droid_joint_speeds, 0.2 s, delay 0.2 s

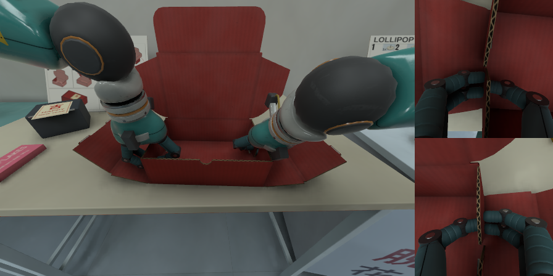R joints 64 50 -78 119 -157 76 1, 477 -119 16, 62 4 -78, 4 -100 -3, 0, tips 0 -9 128, 12 6 128, -12 6 132. L joints 80 50 -86 113 -118 72 -4, 428 118 11, 21 -1 -98, 0 -100 1, 0, tips 0 10 128, 12 -5 132, -12 -6 129. Torso joints 475. Base. Head 0 35. Camera 194 0 245, 82 0 -57, 0 -100 0

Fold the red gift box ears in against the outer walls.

[-0.01, -0.02, 0.00, 0.01, -0.06, 0.05, 0.04, 1.00, 0.000, 0.000, 0.000, 0.000, 0.000, 0.000, 0.000, 0.000, 0.000, 0.00, 0.00, 0.00, 0.00, 0.00, 0.00, 0.00, 1.00, 0.000, 0.021, 0.016, 0.000, -0.011, 0.006, 0.000, -0.017, 0.009, 0.000, 0.000, 0.000, 0.00, 0.00, 0.00]
